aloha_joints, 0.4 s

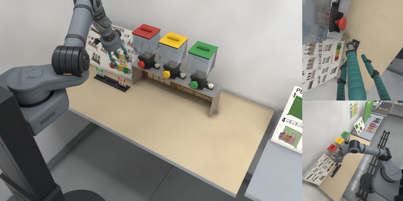R joints 40 -68 63 84 -39 22 82, 657 88 235, 33 -3 -94, -47 -87 -13, 66. Torso joints 976. Base. Camera -329 -772 1164, 60 40 -69, 55 -84 -1
[0.698, -1.181, 1.105, 1.469, -0.688, 0.386, 1.436, 0.51, 0.976, 0.000, 0.000, 0.000]

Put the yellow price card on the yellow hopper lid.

[0.767, -1.121, 0.874, 1.657, -0.612, 0.419, 1.213, 0.51, 0.976, 0.000, 0.000, 0.000]
